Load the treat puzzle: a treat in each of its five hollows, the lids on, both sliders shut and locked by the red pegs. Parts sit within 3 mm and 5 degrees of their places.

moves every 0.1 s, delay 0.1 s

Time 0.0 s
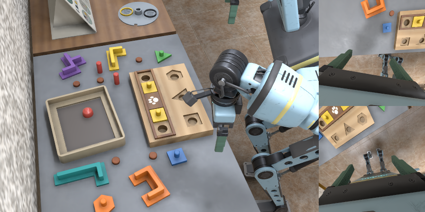C549 R555685513500600501504499600110e562662582 L535701401501600499504501600110e604666373

hold
B503499505
B512495518
B524491534
B534488549
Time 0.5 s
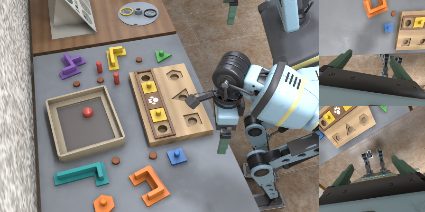C549 R552684511500600501500499600110e559662581 L536700398500600499500501600110e605666373

B542486560
B546484566
B545484566
B541486561
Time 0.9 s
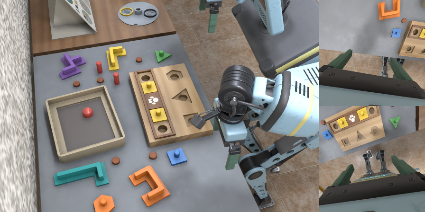C549 R533685500500600501482499598110e529662571 L538701386501600499482501598110e610666374

B535488551
B526491538
B515495522
hold
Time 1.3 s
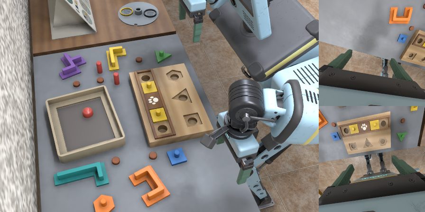C549 R520685489500600501468499595110e504662558 L541701377501600500468501595110e615666376

hold
hold
hold
hold
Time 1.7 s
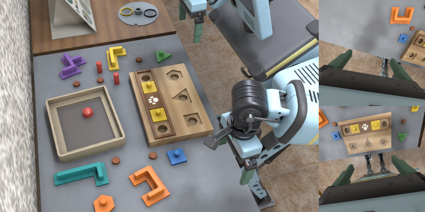C549 R520685489500600501467499595110e502662556 L542701377501600500467501595110e616666376

hold
hold
hold
hold
L501500498
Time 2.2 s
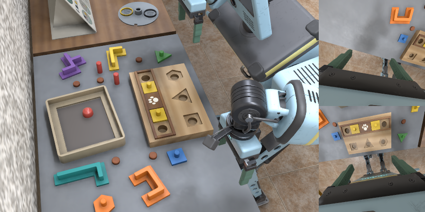C549 R520685489500600501468499595110e502662556 L542701377501600499467501595110e616666376

L503501496500500501500
L504501494501500503500
L505502492501499503500e510506498
L507503490501499503500e512506498
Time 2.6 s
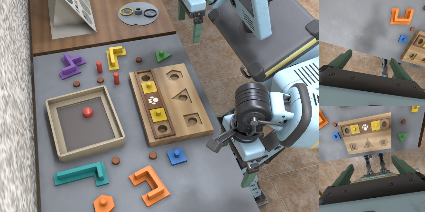C549 R520685489500600501467499595110e502662557 L543701375498600500467499594110e617668375

L508503489501500504500e514509497
L508505487501500505500e515512496
L508506486502500505500e515514495
L508507486502500506500e516517494
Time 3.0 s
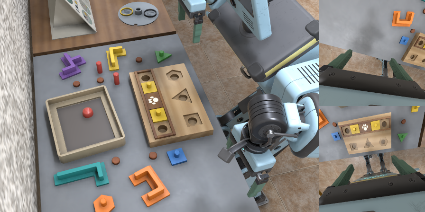C549 R520685489500600501467499595110e502662556 L546703370492600502467495594110e623672374

L508510487502501507500e516519494
L507512488502502507500e515522494
L504513488502503507500e513525493
L502515490503503507500e511526493
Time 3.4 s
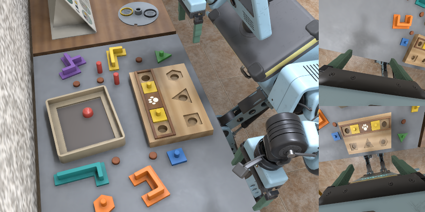C549 R520685489500600501468499595110e502662556 L549708364482598506470488595110e630680371

L499516492503504508500e509528493
L496517495503506509500e506529493
L492518497502507509500e501532492
L487518501502508509500e496531492
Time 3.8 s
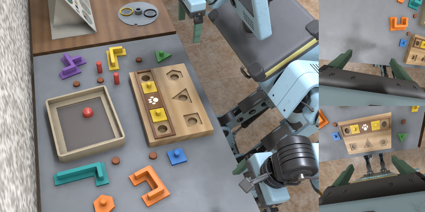C549 R520685489500600500467500595110e502662556 L548715361470595513479481596110e634693368

L482517505501509509500e492532492
L478515508500510509500e488530492
L473513513500512510500e484528493
L470511517500513510500e480527493
